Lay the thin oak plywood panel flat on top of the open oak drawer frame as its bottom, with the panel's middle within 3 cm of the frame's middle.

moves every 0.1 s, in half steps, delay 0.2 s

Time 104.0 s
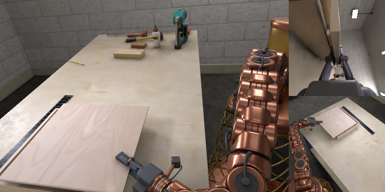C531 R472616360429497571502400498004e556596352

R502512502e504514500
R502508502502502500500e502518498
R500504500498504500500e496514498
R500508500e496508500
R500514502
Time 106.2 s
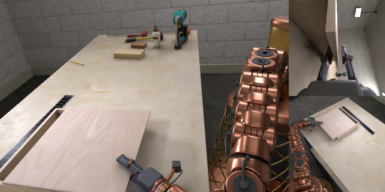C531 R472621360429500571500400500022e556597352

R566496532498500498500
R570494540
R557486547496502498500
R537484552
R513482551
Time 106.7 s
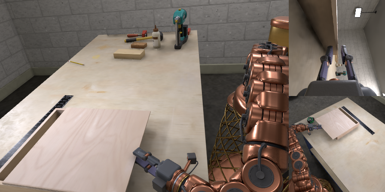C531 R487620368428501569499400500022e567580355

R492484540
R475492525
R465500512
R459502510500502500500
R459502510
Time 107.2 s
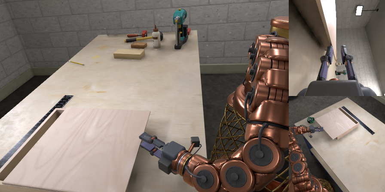C531 R487617378428502570498400502022e564575359

R460500508
R461498508
R468500506
R478500505
hold
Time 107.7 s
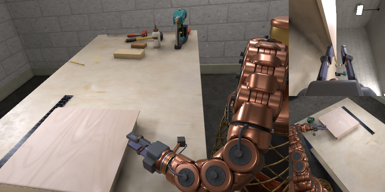C531 R477617380429502571498400502022e557577361

hold
hold
R520488497498500498540
R540474492494500494540
R549454489489500489540
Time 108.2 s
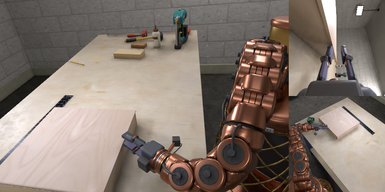C531 R475617381429502570498400501022e557576362

R545444490483500483540
R539438492477502477540
R528442496475502475540
R522442495475502475540
R520446497475500475537
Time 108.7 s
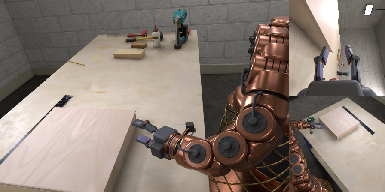C531 R486604378431523568484403516054e567551366

R518454497479500479500
R514466499485502485500
R508478496491500489500
R504488500494500494500e501492512
R500496500e500502508
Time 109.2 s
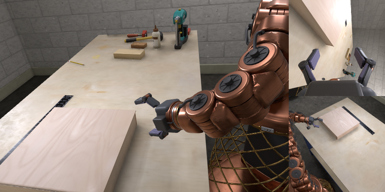C531 R491592377437547562467412533096e568534375

Re500504502
Re494498502
Re494498502
hold
hold
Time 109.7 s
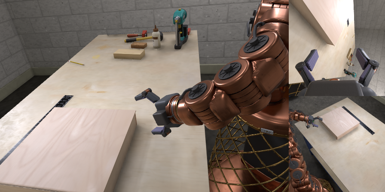C531 R491591377438549561465413534096e569535375

hold
hold
hold
hold
hold
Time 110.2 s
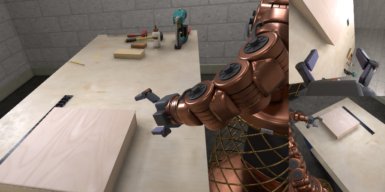C531 R491591377438549561465413534096e569535375

hold
hold
hold
hold
hold
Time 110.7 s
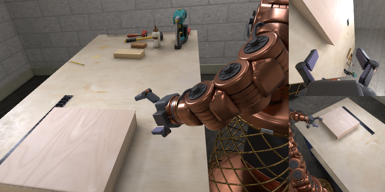C531 R491591377438549561465413534096e569535375

done
